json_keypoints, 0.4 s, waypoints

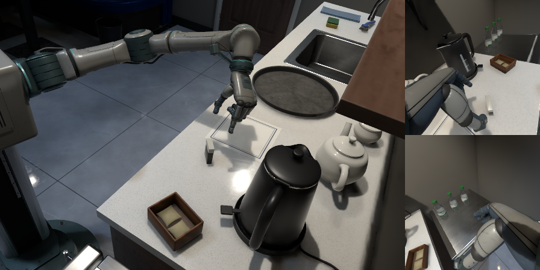R 499 -72 297, 33 58 -75, 70 -68 -21, 93, tips 15 -10 122, 21 103 119, 4 105 123, -13 105 119, -28 101 98. L 526 487 139, -15 -34 -93, -94 33 3, 45, tips 15 -4 122, 15 -91 122, 7 -37 87, -9 -31 78, -19 -32 70. Camera 925 -83 673, -48 58 -65, 71 70 11
{"right": {"points": [458.8, -141.1, 386.8, 458.9, -33.4, 309.3, 538.2, -110.4, 285.1], "thumb": [14.8, -9.7, 122.0], "index": [21.3, 103.4, 119.1], "middle": [3.9, 105.1, 122.9], "ring": [-12.6, 105.4, 119.5], "little": [-28.4, 101.5, 98.4]}, "left": {"points": [544.3, 528.5, 250.7, 495.5, 497.9, 140.6, 556.6, 476.6, 138.4], "thumb": [15.2, -3.8, 122.1], "index": [15.1, -90.6, 122.0], "middle": [6.6, -36.6, 86.9], "ring": [-8.6, -31.2, 78.4], "little": [-18.5, -32.4, 70.5]}}

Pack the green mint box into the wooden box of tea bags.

{"right": {"points": [458.7, -141.3, 386.9, 458.7, -33.6, 309.4, 538.0, -110.4, 285.1]}, "left": {"points": [561.5, 530.0, 199.9, 508.1, 498.4, 92.3, 564.8, 467.9, 92.4], "thumb": [15.2, -3.9, 122.1], "index": [15.2, -90.8, 121.7], "middle": [6.6, -36.4, 86.2], "ring": [-8.7, -31.0, 78.4], "little": [-18.2, -32.0, 70.6]}}
